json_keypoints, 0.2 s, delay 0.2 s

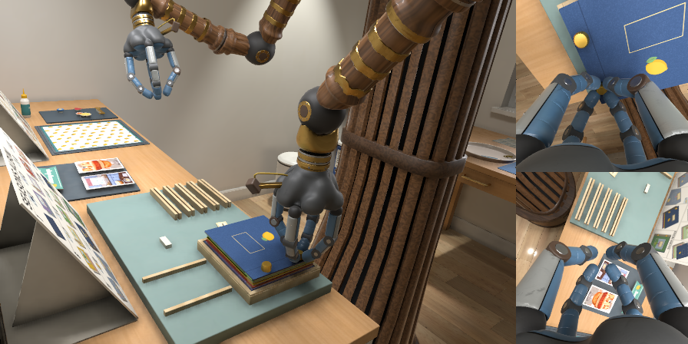R 526 -375 283, 1 50 -86, 94 -31 -17, 25, tips 0 -23 179, 22 0 179, 0 22 179, -22 0 179. L 481 206 93, 0 0 -100, 43 -90 0, 13, tips 0 15 179, 17 0 178, 1 -18 179, -17 -1 178. Base. Camera 979 675 531, -58 -72 -38, -80 59 10
{"right": {"points": [524.7, -435.3, 386.4, 504.3, -368.2, 286.5, 546.7, -382.0, 278.8], "thumb": [0.0, -22.9, 179.0], "index": [21.8, 0.3, 178.9], "middle": [-0.2, 22.0, 178.7], "ring": [-22.2, 0.4, 178.7]}, "left": {"points": [480.0, 205.8, 212.7, 487.8, 190.8, 92.7, 473.4, 221.0, 92.7], "thumb": [0.0, 15.3, 178.9], "index": [16.6, 0.3, 178.5], "middle": [0.6, -17.7, 178.7], "ring": [-16.8, -0.6, 178.4]}, "base": [0.0, 0.0, 0.000]}

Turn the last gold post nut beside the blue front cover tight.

{"right": {"points": [524.4, -434.7, 386.6, 503.9, -367.6, 286.7, 546.5, -381.5, 279.0], "thumb": [0.0, -23.5, 179.1], "index": [21.9, 0.8, 178.6], "middle": [-0.2, 22.3, 178.8], "ring": [-22.1, 0.7, 178.6]}, "left": {"points": [480.4, 206.2, 213.3, 481.1, 196.3, 93.3, 478.9, 216.1, 93.3], "thumb": [0.0, 6.6, 174.4], "index": [5.6, 1.9, 172.5], "middle": [1.5, -4.7, 171.7], "ring": [-5.5, -0.4, 172.1]}}
